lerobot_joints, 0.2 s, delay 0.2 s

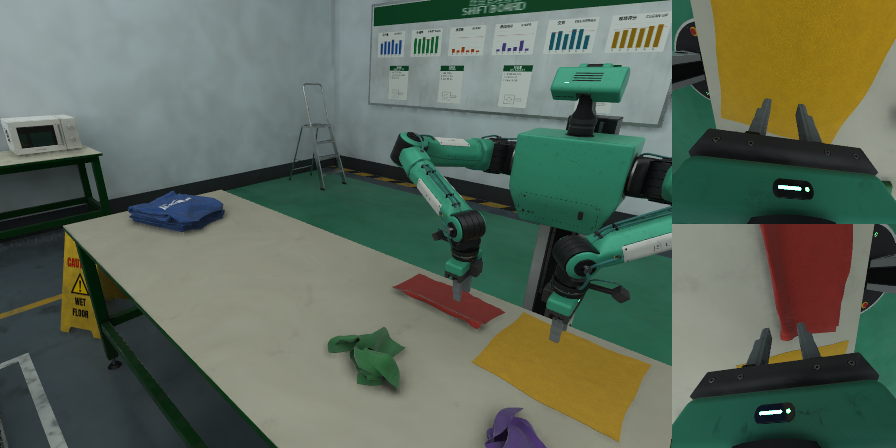R joints 99 21 -114 87 109 -76 -29, 598 -80 894, -17 -1 -99, -99 3 17, 38. L joints 105 29 -123 91 113 -71 -40, 602 163 896, -16 -1 -99, 99 -2 -16, 37. Torso joints 608. Base. Camera 1498 296 1459, -67 -64 -37, -69 72 0
{"right_j1.pos": 99.4, "right_j2.pos": 21.3, "right_j3.pos": -113.6, "right_j4.pos": 86.8, "right_j5.pos": 108.7, "right_j6.pos": -75.6, "right_j7.pos": -28.9, "right_grip.pos": 35, "left_j1.pos": 105.4, "left_j2.pos": 29.0, "left_j3.pos": -122.6, "left_j4.pos": 90.6, "left_j5.pos": 112.6, "left_j6.pos": -70.8, "left_j7.pos": -39.9, "left_grip.pos": 34, "t1.pos": 608.1, "forward.pos": 0.0, "left.pos": 0.0, "turn_left.pos": 0.0}

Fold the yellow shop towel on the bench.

{"right_j1.pos": 99.6, "right_j2.pos": 12.0, "right_j3.pos": -113.8, "right_j4.pos": 86.7, "right_j5.pos": 104.2, "right_j6.pos": -70.4, "right_j7.pos": -18.2, "right_grip.pos": 35, "left_j1.pos": 107.1, "left_j2.pos": 41.2, "left_j3.pos": -124.7, "left_j4.pos": 98.2, "left_j5.pos": 102.9, "left_j6.pos": -67.6, "left_j7.pos": -41.9, "left_grip.pos": 37, "t1.pos": 607.3, "forward.pos": 0.1, "left.pos": 0.0, "turn_left.pos": 0.0}
